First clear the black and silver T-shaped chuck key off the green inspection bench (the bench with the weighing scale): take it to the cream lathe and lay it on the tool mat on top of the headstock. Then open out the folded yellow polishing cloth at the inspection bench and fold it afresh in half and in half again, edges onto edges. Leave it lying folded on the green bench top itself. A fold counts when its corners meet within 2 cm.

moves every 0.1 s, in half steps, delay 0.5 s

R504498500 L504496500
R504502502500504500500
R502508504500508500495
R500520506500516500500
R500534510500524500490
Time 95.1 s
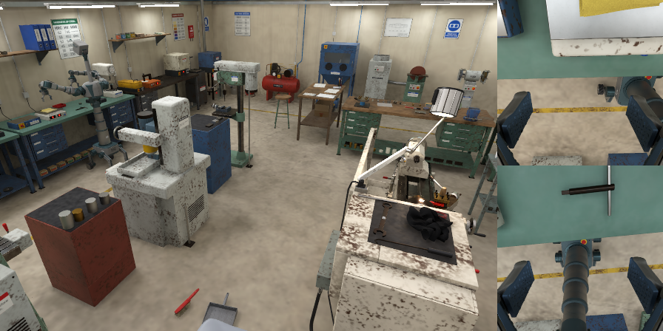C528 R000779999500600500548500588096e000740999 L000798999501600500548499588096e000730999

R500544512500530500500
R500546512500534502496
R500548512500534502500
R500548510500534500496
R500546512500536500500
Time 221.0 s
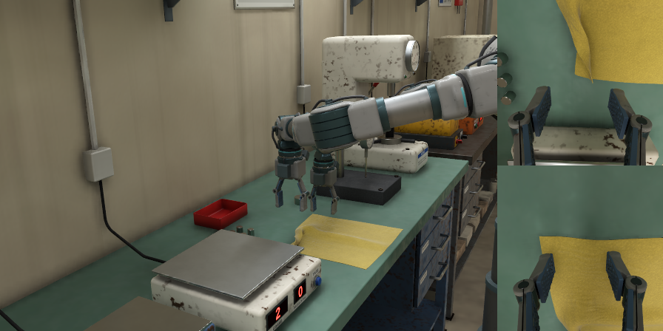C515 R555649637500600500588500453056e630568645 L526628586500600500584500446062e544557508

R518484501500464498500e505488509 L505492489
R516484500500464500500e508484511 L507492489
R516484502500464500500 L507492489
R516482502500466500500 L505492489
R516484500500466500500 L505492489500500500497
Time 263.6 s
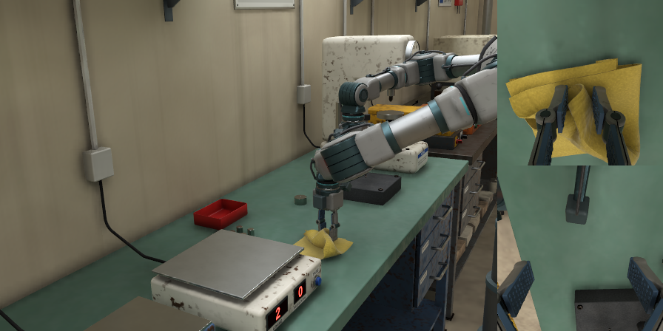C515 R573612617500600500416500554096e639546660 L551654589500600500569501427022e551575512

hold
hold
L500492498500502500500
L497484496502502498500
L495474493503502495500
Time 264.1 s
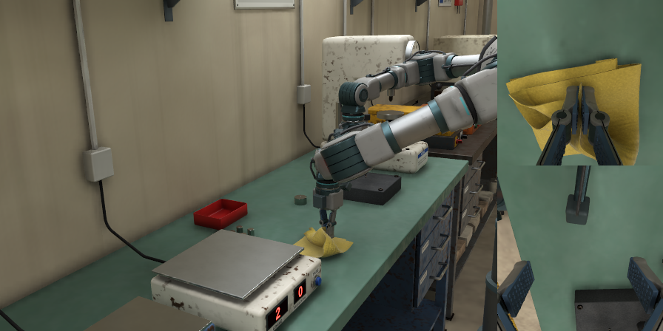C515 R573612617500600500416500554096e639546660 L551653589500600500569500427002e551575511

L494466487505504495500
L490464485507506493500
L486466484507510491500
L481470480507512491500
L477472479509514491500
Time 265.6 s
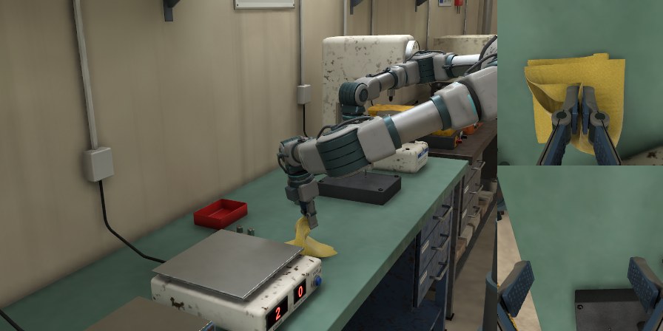C515 R573612616500600500416500554096e639546660 L537641579522597511546500411002e547568498

L486518498501514496500
L492510497502510498500
L498502498
hold
hold
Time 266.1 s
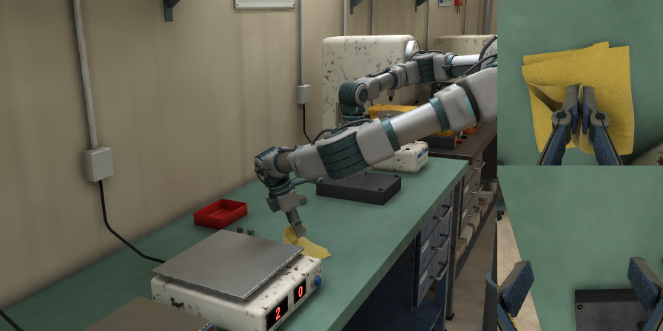C515 R573612616500600500416500554096e639546660 L529646577534593509527500404002e548571503

L508496503500496502500
L513498506500488502500
L522498513500480502500
L529498518498472502500
L533498522498468502500
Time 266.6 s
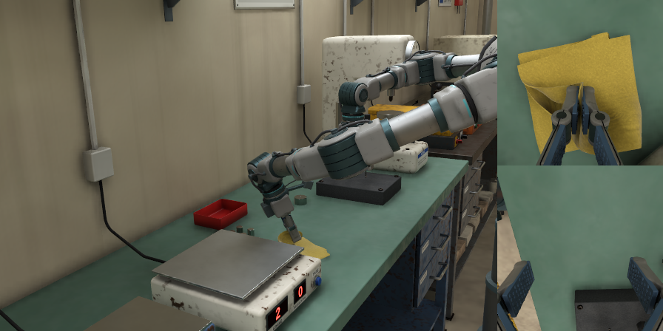C515 R573612616500600500416500554096e639546660 L527649577537593508521500402002e549572508

L535498521499466504500
L537500521501466504500e498502488
L535500521500466502500
L533498522498468500500
L536498523498470500500
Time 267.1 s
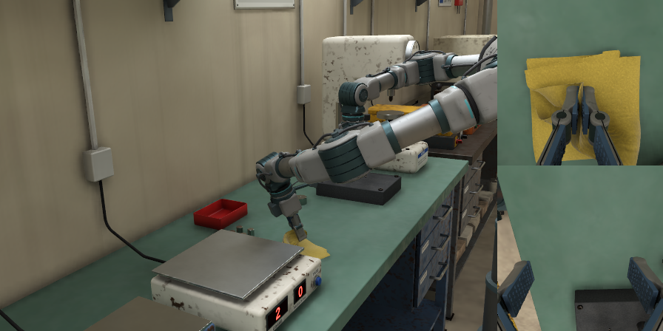C515 R573612616500600500416500554096e639546660 L531649580533593513538500407002e549573505

L536500523498470502500
L536500523498470502500
L533498522500472502500
L531498520500474502500
L524500515498480500500
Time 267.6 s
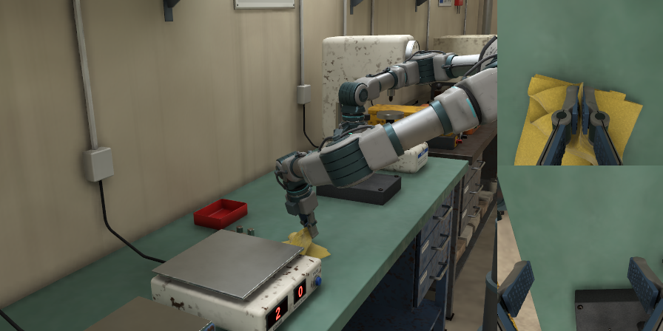C515 R573612616500600500416500554096e639546660 L541650586525594522566500425002e550574500

L518498512500486500500
hold
L504496499500498500500
hold
hold
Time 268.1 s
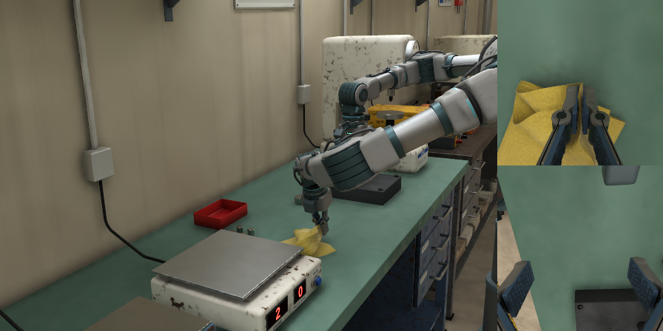C515 R573612616500600500416500554096e639546660 L549651592517595526582500443002e551576501

L498494500500496500500
L492488501500490500500
L484480502502482498500
L478474503504476497500
L472474502506470497500
L470474502506468499500
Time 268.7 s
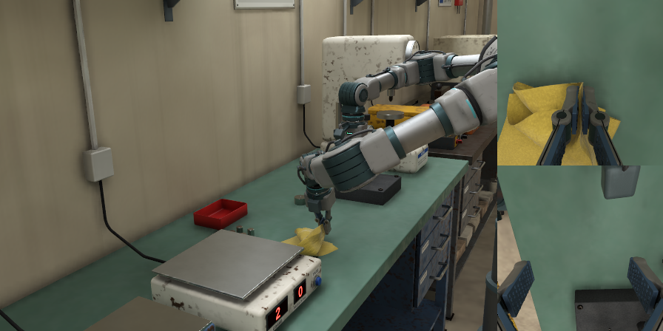C515 R573612616500600500416500554096e639546660 L549650592516595527585500447002e551577501

L467476499504468499500
L467478499504468499500e495488493
L465482495504468499500
L465486493502466500500
L464490489502466500500
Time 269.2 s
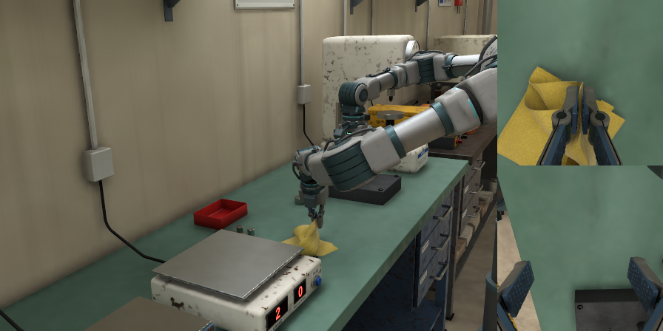C515 R573612616500600500416500554096e639546660 L543645593511594533595500468002e550575498

L464492487502466500500
L466494485500466500500
L470494486500468502500
L479496491500474502500
L487496496500484500500
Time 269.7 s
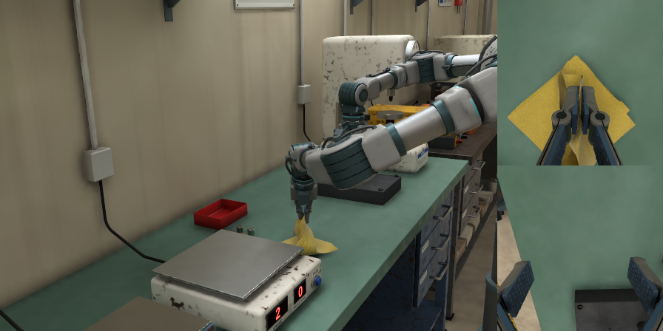C515 R573612616500600500416500554096e639546660 L534641592502593537600500495002e549573495

L496496499500492500500
hold
L502496500
hold
L502496500498500500500
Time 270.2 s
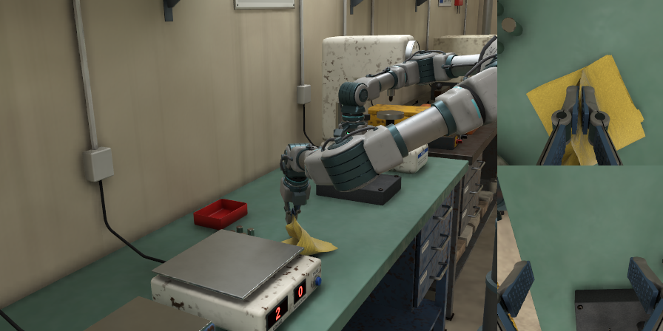C515 R573612616500600500416500554096e639546660 L525641589491593536597500523002e549573492

L500500498496498501500
L495502495496494499500
L487506492493488497500
L480510489489482495500
L478514485487478496500
L478516485485478496500
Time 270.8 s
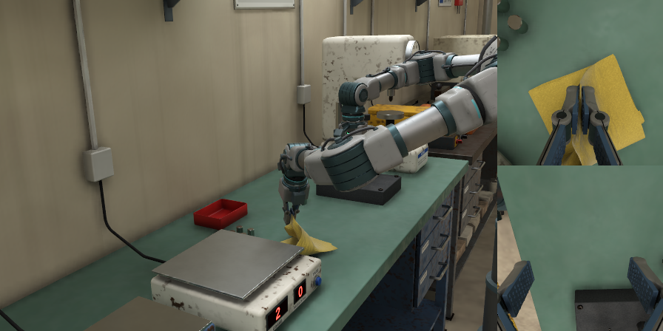C515 R573612616500600500416500554096e639546660 L524641589491593536597500525002e549573493

L482518488485478494500
L487518492483478492500
L489520493483480492500
L493520495483480492500
L497516496487484494500
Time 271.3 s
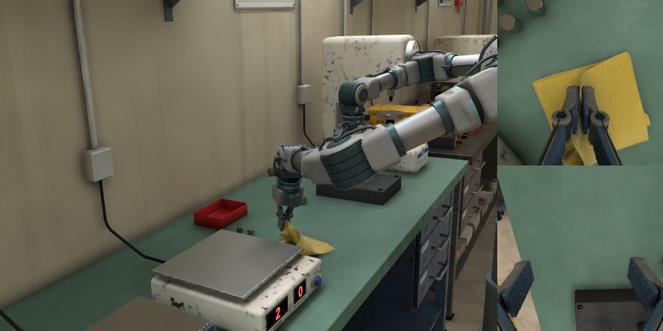C515 R573612616500600500416500554096e639546660 L519644586490596526592500538002e549574496

L500508498491490495500
L500502498
hold
hold
L495494493507500493517
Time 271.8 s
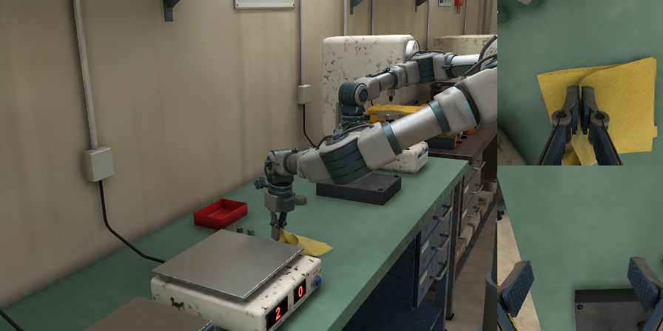C515 R573612616500600500416500554096e639546660 L515651584494599508583500556002e551575508

L486492486514500486540
L481490480516500484539
L479488479512500486537
L481486482509500491500
L490484489505500495500
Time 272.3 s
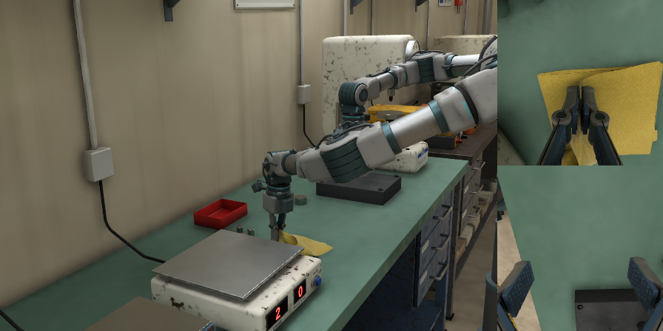C515 R573612616500600500416500554096e639546660 L515652584495600507582500557003e551575510

L497480494
L501472496496500503500
L502456498493500507500e488474500
L502442500493500509500
L506438497493506509500
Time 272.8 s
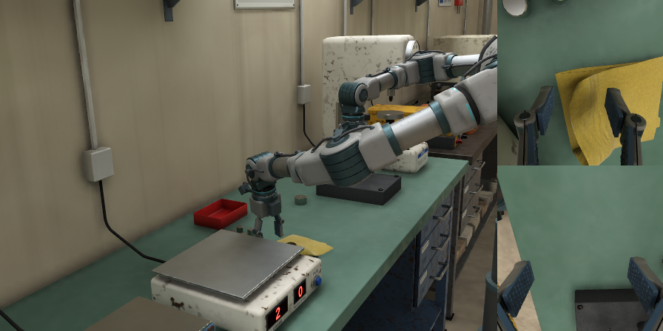C515 R573612616500600500416500554096e639546660 L509650579508598518581483557055e550575506

L509444491493512507506
L512454486493522507500
L515464480495530505508
L517470479496536503500
L517472477496536501504
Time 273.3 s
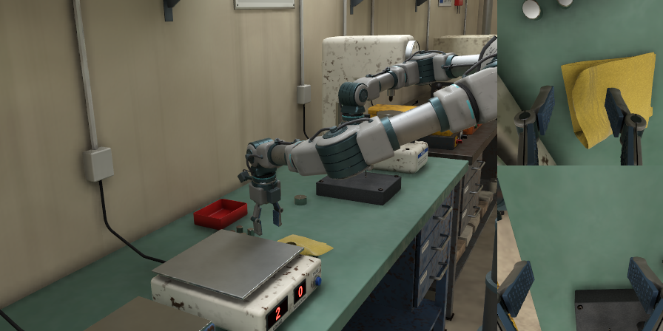C515 R573612616500600500416500554096e639546660 L509640578503599514582489557055e548570503

L517474477496536503500
L517474475496538503505
L517472477496538503500
L517472477496536503504
L517472477496536501500e496478484
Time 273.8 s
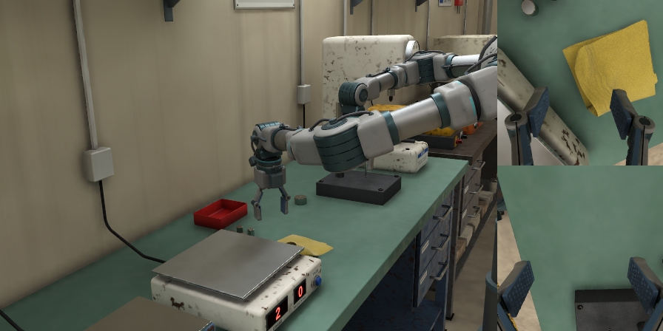C515 R573612616500600500416500554096e639546660 L512629573501600509595496532071e545564496

L517474477496536501505e496480486
L517472477496538503500
L519474477496538503505
L517472477496536503500
L517472477496536503504
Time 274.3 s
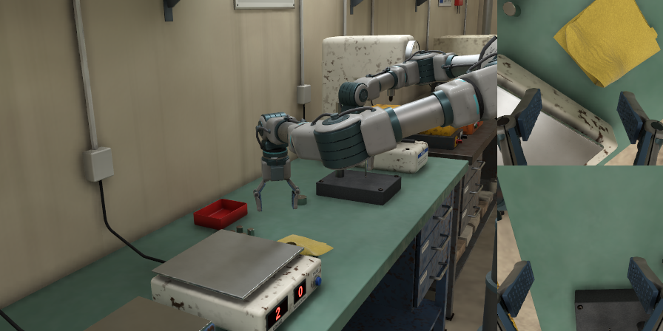C515 R573612616500600500416500554096e639546660 L516622567502600506600498498080e545560489

L515474478496534503500
L515476480496532503500
L512480484496524501500
L509486491498516500500
L506492497498508500500
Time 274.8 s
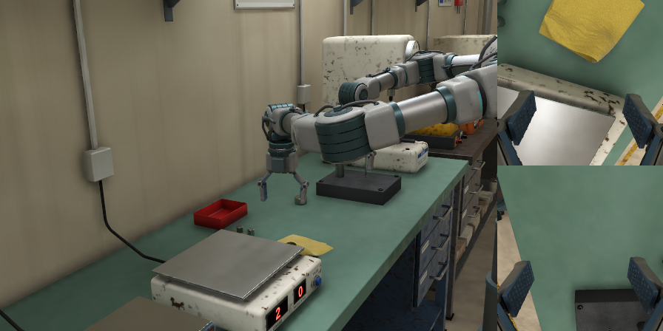C515 R573612616500600500416500554096e639546660 L519616560501600502593500463095e544556483

hold
L504496501500500500500
hold
L502498500
L500502502500504500500
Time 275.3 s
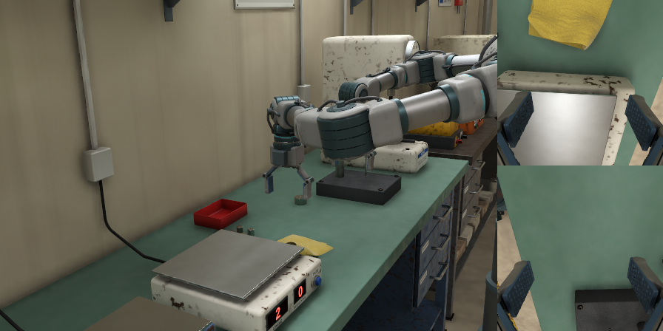C515 R573612616500600500416500554096e639546660 L521612557500600500584500446094e545554480

L497506507500512500500
L492512513500520500500
L488518518500526500500
L487522520500532502500
L485524520500534502500
L485524520500534502500
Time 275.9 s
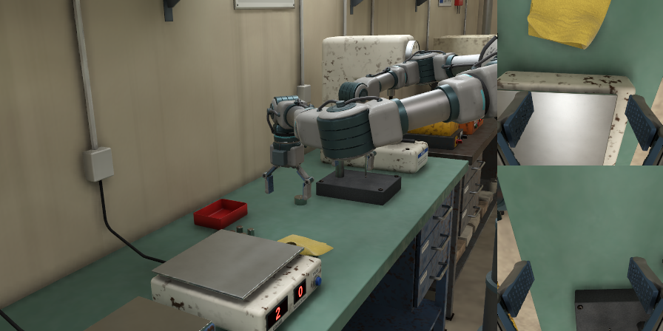C515 R573612616500600500416500554096e639546660 L521613557500600500583500444094e545555480

L485524522500534502500
L483524521500534500500
L483524521500534500500
L485524520500534502500
L485524522500534502500
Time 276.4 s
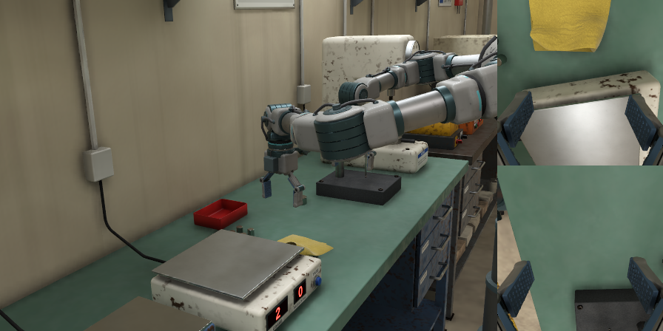C515 R573612616500600500416500554096e639546660 L517619562500600500564500424094e544557487

L485522522500534502500e502504540
L485522520500534502500
L485524522500534502500
L487526524502534502500
L490524526502534502500
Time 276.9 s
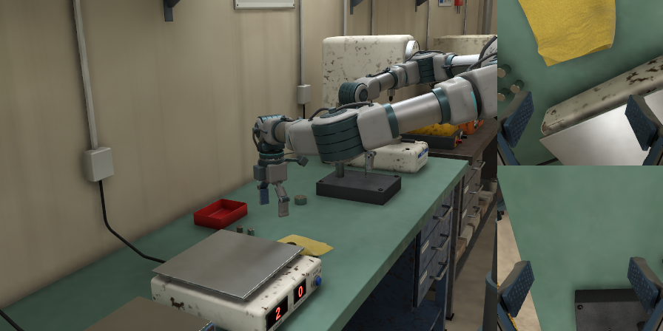C515 R573612616500600500416500554096e639546660 L512627568501600500537500407094e544560496

L490526528500534502500
L492526529500534502500
L492526529500534502500
L492526527500534502500
L490526528500534502500
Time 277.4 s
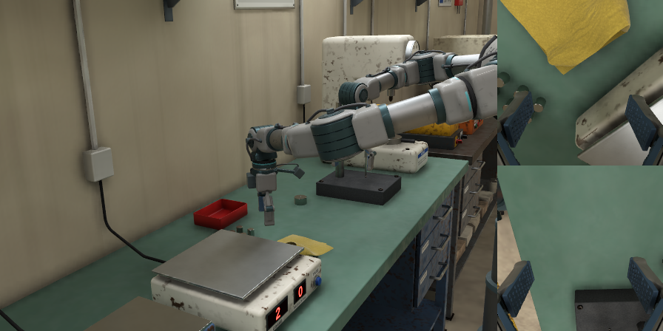C515 R573612616500600500416500554096e639546660 L507634574500600500505500400094e545562506

L490524528500532502500
L493522525500530502500
L497516519500522502500
L500508512500514502500
L503502504500508502500
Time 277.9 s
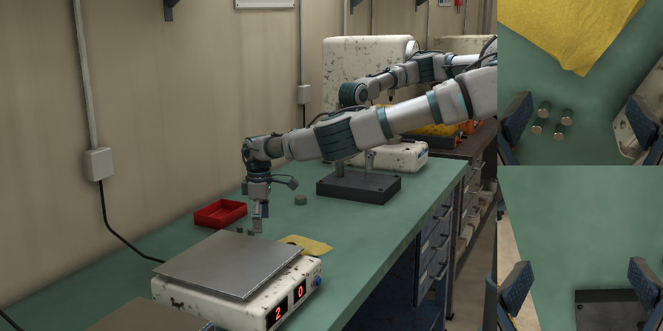C515 R573612616500600500416500554096e639546660 L504642581501600500476500403094e548565517

hold
hold
hold
hold
L510492497500494500500
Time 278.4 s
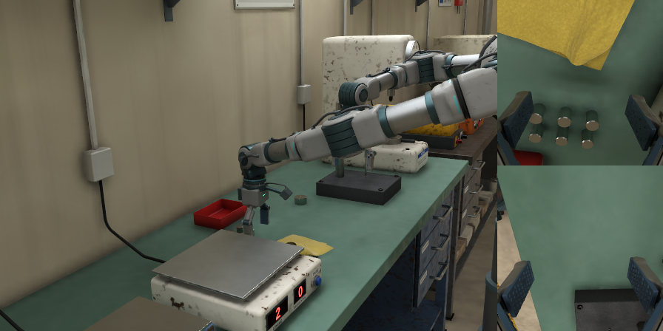C515 R573612617500600500416500554096e639546660 L501648587500600500454501411094e555567532

L514490498500488500493
L520488499500480500500
L528484498500472500489
L530482498500468500500
L530484500500466500493
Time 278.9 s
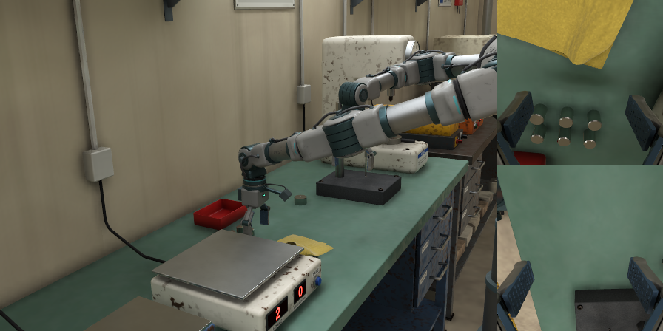C515 R573612617500600500416500554096e639546660 L501648587500600500453500411094e555568532

L531484502500466498500e494494489
L531484502500466498493e493492491
L529482502500466500500
L529482502500466500494
L529482502500466498500
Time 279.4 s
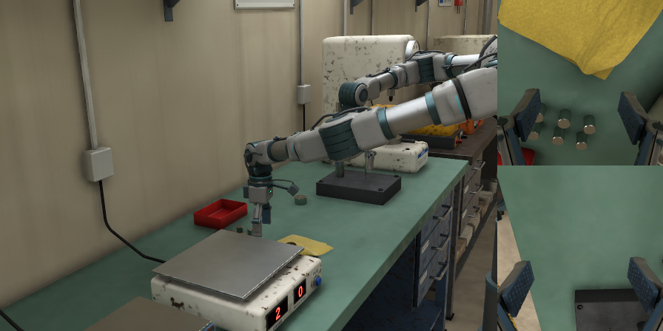C515 R573612617500600500416500554096e639546660 L505646587499600500472500404082e552567525

L531484502500466498494
L529486502500464500500
L529488502500464500496
L531494504500466500500
L535504503500466498500
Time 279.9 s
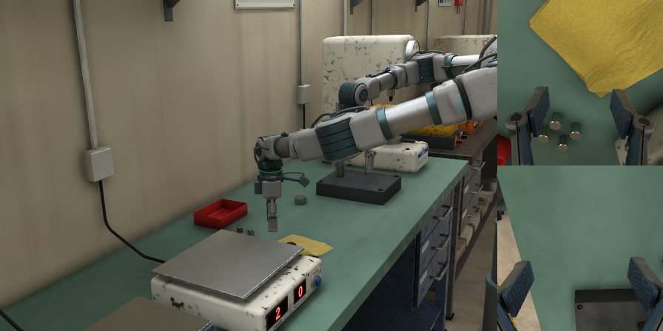C515 R573612617500600500416500554096e639546660 L512643588499600500504500400062e549566519

L537518505500466498500
L539530505500466500500
L541534506500466500500
L541534506500468500500e512518510
L533532505500472500500
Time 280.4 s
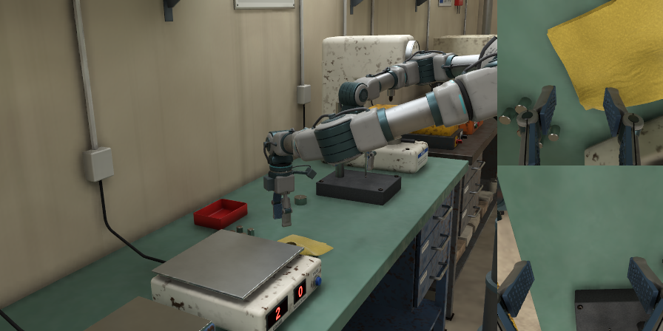C515 R573612617500600500416500554096e639546660 L520640589499600500536500407052e548567516

L527530502500478500500
L516528502500486500500
L508524499
L504518497500498500500
L504510499
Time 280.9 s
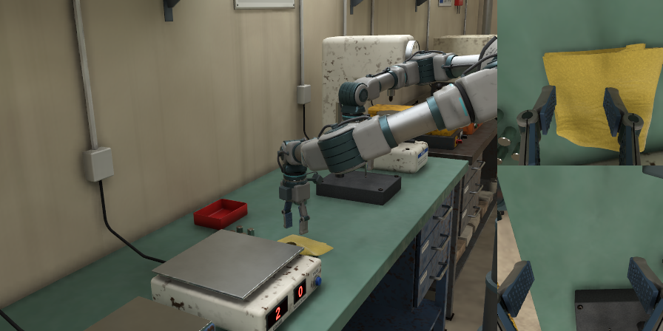C515 R573612617500600500416500554096e639546660 L530649591500600500565500424052e551572516

hold
hold
hold
hold
L502500500502500500496
